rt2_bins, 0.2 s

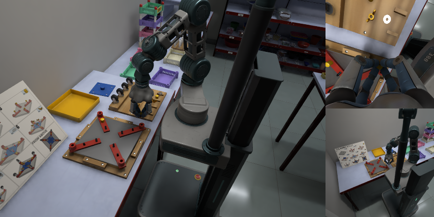R 291 49 82, 0 0 -100, -90 44 0, 11, tips 0 -15 156, 15 0 156, 0 16 157, -16 0 157. Base. Camera 23 777 754, 17 -75 -63, -95 -29 9

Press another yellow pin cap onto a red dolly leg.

0 133 165 129 126 128 152 255 128 128 128 128 128 128 128 128 128 128 128 128 128 128 128
